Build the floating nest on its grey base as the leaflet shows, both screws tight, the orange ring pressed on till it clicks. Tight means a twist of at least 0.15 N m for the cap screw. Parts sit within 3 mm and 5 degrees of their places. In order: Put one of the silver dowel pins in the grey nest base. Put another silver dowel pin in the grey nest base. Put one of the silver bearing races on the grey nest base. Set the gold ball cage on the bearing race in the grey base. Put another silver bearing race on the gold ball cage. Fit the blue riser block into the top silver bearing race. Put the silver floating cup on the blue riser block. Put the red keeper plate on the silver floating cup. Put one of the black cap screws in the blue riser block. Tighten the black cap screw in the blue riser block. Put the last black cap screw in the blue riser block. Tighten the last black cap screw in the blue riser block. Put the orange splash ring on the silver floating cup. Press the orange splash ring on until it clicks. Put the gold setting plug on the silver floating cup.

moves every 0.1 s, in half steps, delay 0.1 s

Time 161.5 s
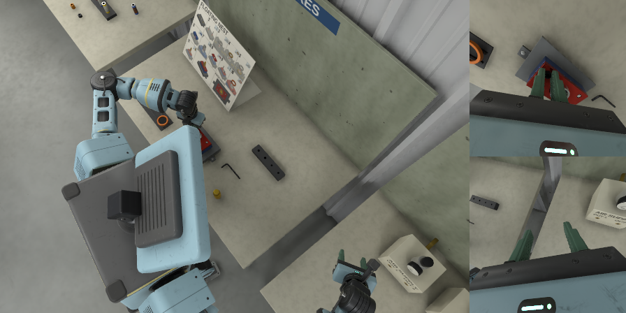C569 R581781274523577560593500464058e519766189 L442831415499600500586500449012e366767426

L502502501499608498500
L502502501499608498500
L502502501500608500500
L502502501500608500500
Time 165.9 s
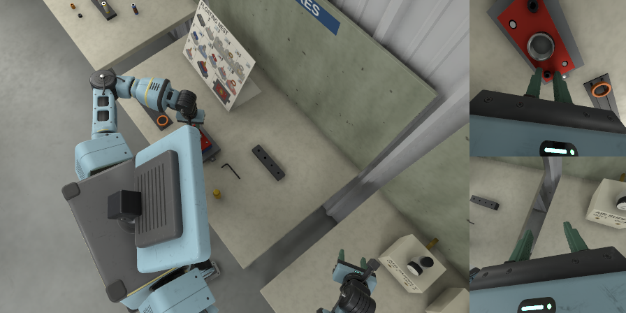C569 R582781274523577560593500464058e519766189 L442830415499600500400499509022e366766426

L482466505492482500500
L471482508488474499505
L464492510484468497500
L461496512482466499506
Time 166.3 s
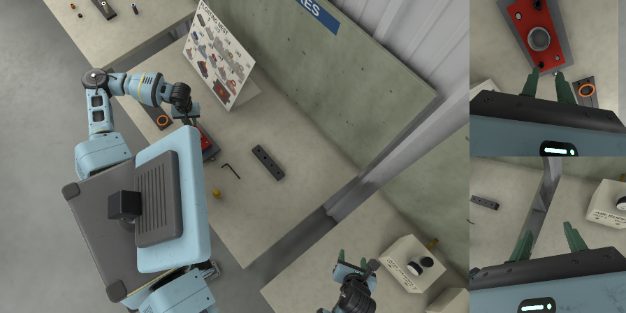C569 R582781274523576560593500464058e519766189 L437823416502600494400501492031e361762425

L461498512482466499500
L462500510484466497505
L464502510485466494500
L463502512486466492505
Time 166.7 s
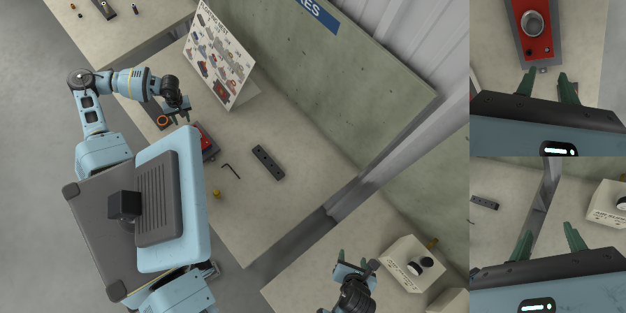C569 R582781274523576560593500464058e518766189 L429823419507598482406501467042e350757421

L463504512486466492500
L463504512484466491505
L465504513484466491500
L465506513486466492505
